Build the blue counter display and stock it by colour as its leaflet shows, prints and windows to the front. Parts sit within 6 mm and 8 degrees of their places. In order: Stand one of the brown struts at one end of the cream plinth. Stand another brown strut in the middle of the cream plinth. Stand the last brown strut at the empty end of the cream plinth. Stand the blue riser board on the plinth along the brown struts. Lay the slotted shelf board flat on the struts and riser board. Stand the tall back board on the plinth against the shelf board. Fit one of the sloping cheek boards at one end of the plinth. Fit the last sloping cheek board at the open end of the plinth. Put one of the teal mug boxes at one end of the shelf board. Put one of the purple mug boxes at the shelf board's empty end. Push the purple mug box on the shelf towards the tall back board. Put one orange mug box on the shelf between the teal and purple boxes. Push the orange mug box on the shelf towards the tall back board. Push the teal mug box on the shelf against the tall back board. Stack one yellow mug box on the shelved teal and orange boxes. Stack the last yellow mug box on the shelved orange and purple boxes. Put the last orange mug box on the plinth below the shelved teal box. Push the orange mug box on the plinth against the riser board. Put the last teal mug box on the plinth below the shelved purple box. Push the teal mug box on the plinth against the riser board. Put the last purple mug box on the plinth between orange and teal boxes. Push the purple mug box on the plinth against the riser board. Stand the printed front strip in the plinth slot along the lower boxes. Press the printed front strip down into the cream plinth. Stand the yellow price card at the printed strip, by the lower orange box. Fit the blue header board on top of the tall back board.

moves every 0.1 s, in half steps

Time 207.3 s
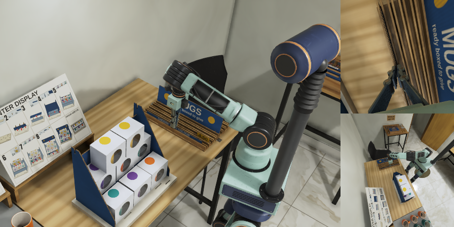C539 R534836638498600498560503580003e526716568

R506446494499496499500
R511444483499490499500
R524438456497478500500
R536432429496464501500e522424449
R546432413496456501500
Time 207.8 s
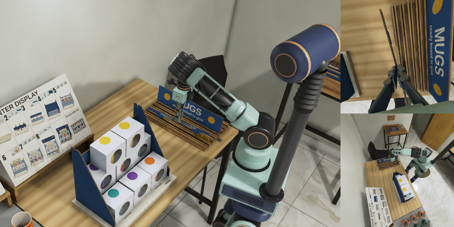C539 R539819629498600497546504589003e530701560

R549436405494452503500
R550440403494452503500
R552440399496450504500
R547442395497450506500
R537446396496450504500
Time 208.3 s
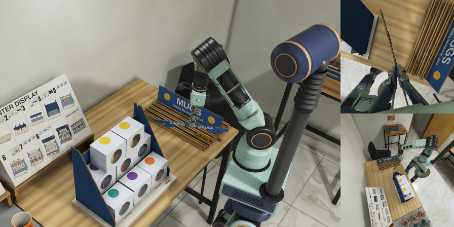C539 R553803602495600493502507600003e549675542

R518458394496450504500e594438427
R491472393497452503500e584454429
R460492396501456501500
R436510400506462500500
R423524404506466500500
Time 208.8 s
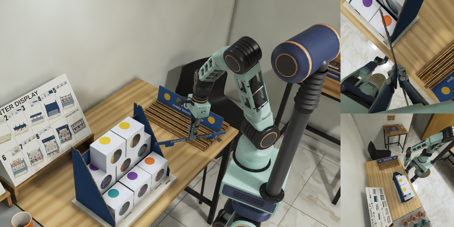C539 R547798573496600492459506591003e569663523

R419532406507470501500
R421536403511474506500
R426536399511474508500
R434540399511474511500
R437544402514474514500e497520443
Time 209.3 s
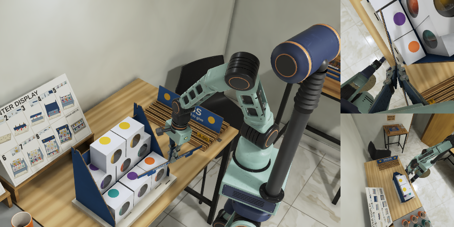C539 R527808547494600502436495577003e567668507

R440550401516476515500e492530436
R441554403517478514500e484538436
R441560414516480513500e475546439
R447564428514482511500e466550449
R461562454510488507500
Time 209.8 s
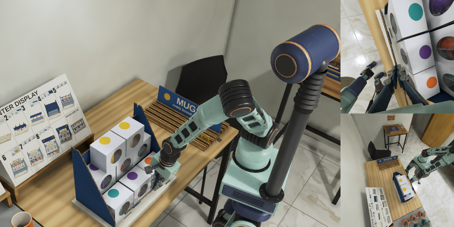C539 R513821525483597515424477561003e562680488

R474556480504494504500
R484542499500498503500
R490528504
R494514503
hold
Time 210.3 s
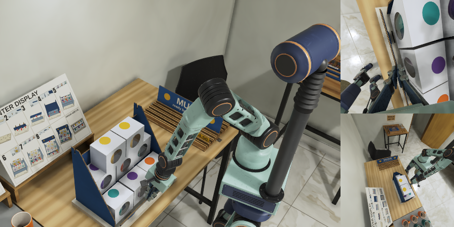C539 R508834522479596518422473557003e549684496

hold
hold
hold
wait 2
R499500501
R494502503499500499500
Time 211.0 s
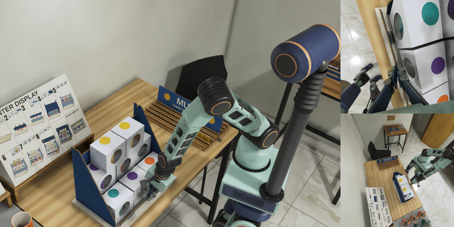C539 R507834522479596517422473557003e549684497

R492502506497500497500
R490500504
R490500504499500499500
R490502504
R492502506499500499500
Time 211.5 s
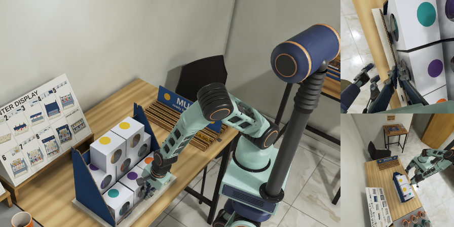C539 R505834523481597516422475557003e549686493

R494504503
R499504501
R500506500
R500506500
R499508501
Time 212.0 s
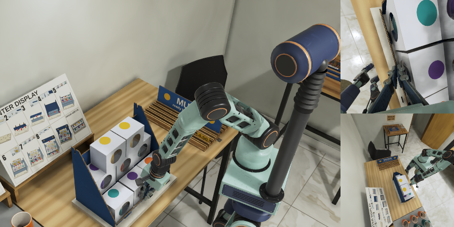C539 R504836524481597515422476558003e547687494

R497508503
hold
R500500500
hold
hold
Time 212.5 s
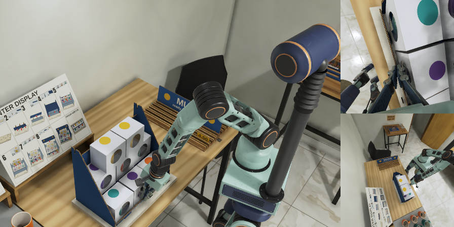C539 R504836524481597515422476558003e546687496

hold
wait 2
R500500500500500500510
hold
R500498500500500500504
R499494501
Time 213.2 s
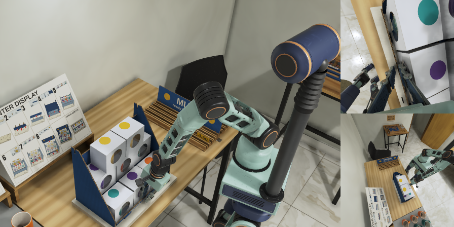C539 R504836524481597515422476558015e546687495

R500492500
R503490497
R503490497500500500492
R506490497
R506496497
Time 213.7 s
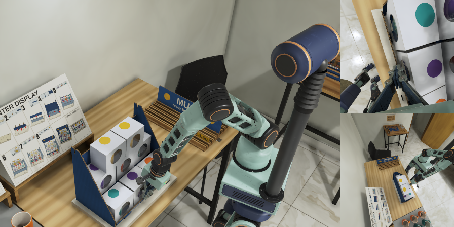C539 R505833523481597515422476558000e549686493

R503504500
R500510500
R497510503
R494508503
R493508504
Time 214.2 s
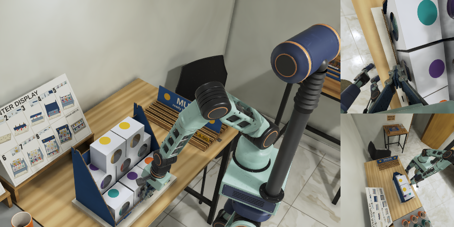C539 R505835524481597515422476558000e547687495

R496510501
R499512501
R499512501
R499508501
R500504500
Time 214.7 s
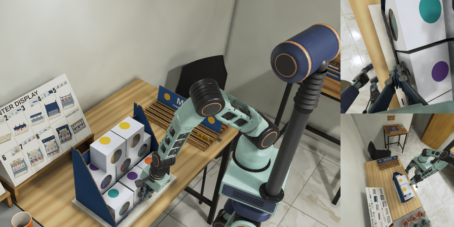C539 R504838524481597515422476558000e543688500

hold
hold
hold
R504478496
R511454494499500499500
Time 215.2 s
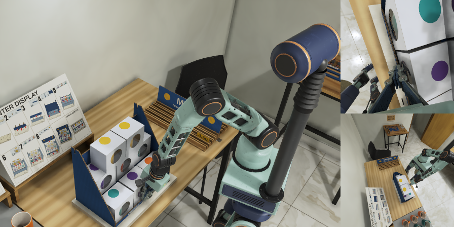C539 R504836524481597515422476558000e545687497

R528436500494508494500
R545434519490516487500
R568446548487528485500e540470500
R581464571489540483513e516474521
R581476588493548487500e499482533
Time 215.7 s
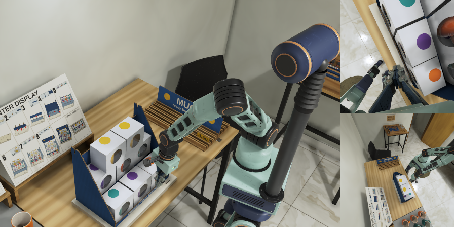C539 R519821532493599508434489574000e559679493

R579484600497552489500
R573488605499552490500
R565490611499550490500
R560494615500548492500
R559498614501548496500
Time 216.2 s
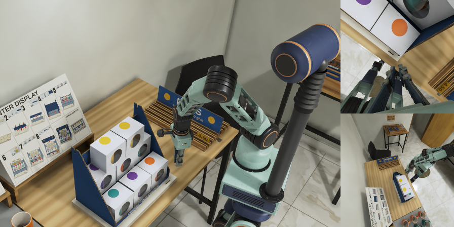C539 R538818560505600505475496597013e551678506

R559498614501548499500e451516573
R559498611501546501500e455518580
R560500610501546501500
R560500610501546504500
R562500611501546504500
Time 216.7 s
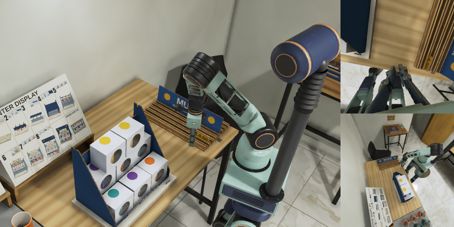C539 R554817591505600502520497598013e539683531

R559502608500546506500
R559506606499546504500e482538606
R555512599499542504500e488542601
R542526575500532503500e495542588
R526538548500520503500e498536568
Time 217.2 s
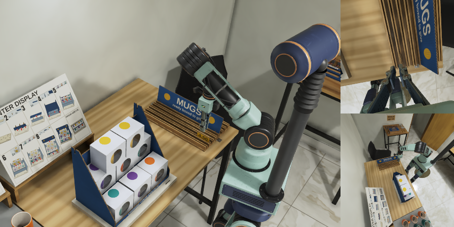C539 R569821617501600499556500583013e536693560

R513536524501510501500e496528541
R504530507e495518520
R499516499e497508506
Re500502500
R500500500
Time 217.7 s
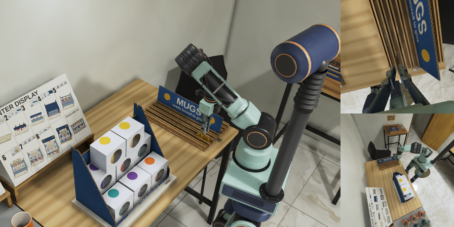C539 R570827620500600500560500580013e535698567

R500500500
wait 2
R499516499503500500500
R499532499
R499536499
R500530500
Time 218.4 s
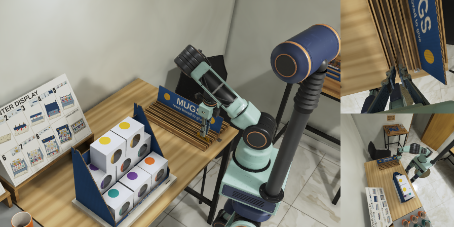C539 R570832620500600501560499580013e534700569

R500518500
hold
hold
R500498500500500500487
hold
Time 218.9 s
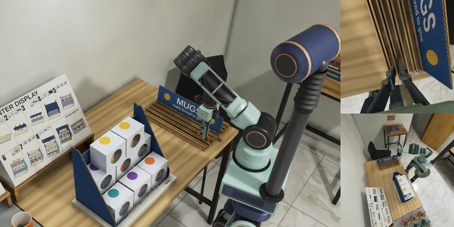C539 R570835620500600501560499580012e534702570

R500500500
hold
hold
hold
hold
hold
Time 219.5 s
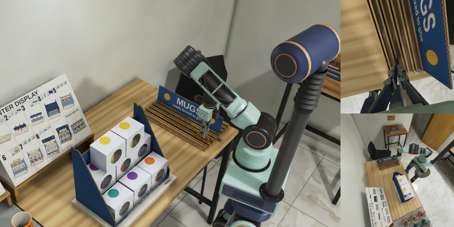C539 R570834620500600501560499580003e534702570

R500478500
R500456497
R493448487501494499500e502466458
R484452473500482497500e501466448
R468464444500464497500e507458431
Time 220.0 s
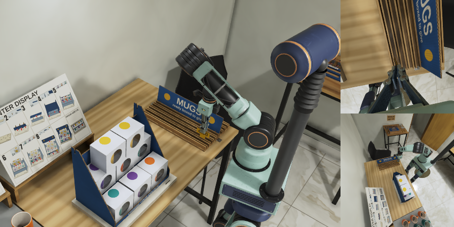C539 R568823616501600502552498585003e535694561

R455476417499448499500e512452416
R447486400499438499500e516452409
R444490394499434499500
R444492394497436497500
R443492396497436497500
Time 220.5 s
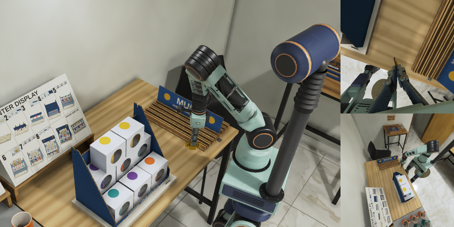C539 R553820588502600502495498600003e541681537

R440492396497434497500
R440492396496434499500
R440494396494434500500e533482432
R441496400496436501500
R441502409499440504500
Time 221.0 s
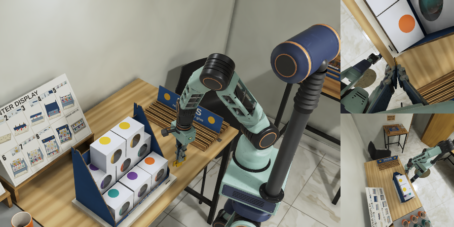C539 R537818560502600501437501578003e551675516

R444512420500446506500
R459530448499464504500
R471544472500480503500
R487544490499492501500
R497534500499498501500
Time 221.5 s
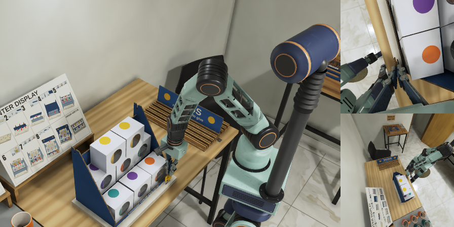C539 R529828550500600502420499560003e547679514

R500516503
hold
hold
R500500500
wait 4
R497502500
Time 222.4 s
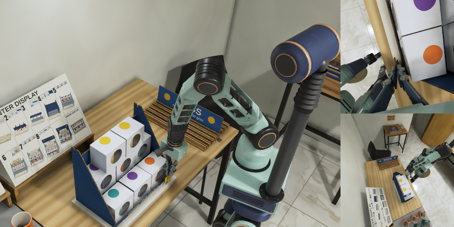C539 R529829550499600502420498560003e545679516

R496506501
R493508501
R496510501
R500510500
R500510500
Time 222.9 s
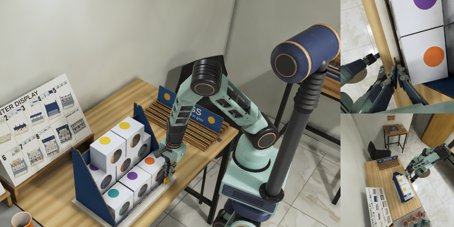C539 R528831551499600502420499560003e543681517

R500508500
R500508500
R500510500
R500512500
R500512500
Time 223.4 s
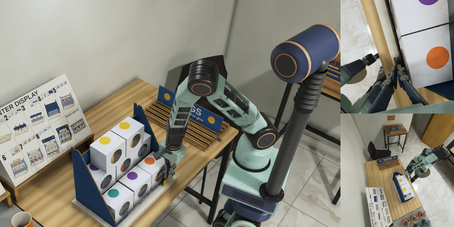C539 R528834551499600502420499560003e541683518

R500512500
R500510500
R500510500
R500508500
R500500500
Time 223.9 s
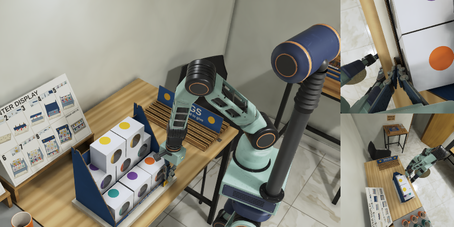C539 R528836551499600501420498560003e539684521

hold
hold
hold
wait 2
R500500500500500500510
R500500500500500500503
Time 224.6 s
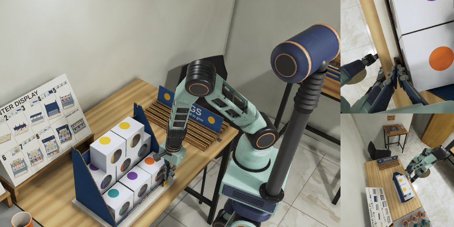C539 R528836551499600502420498560003e539684520

R500498500
R500482500
R500460500
R503450503500498500500
R509450508500494500500
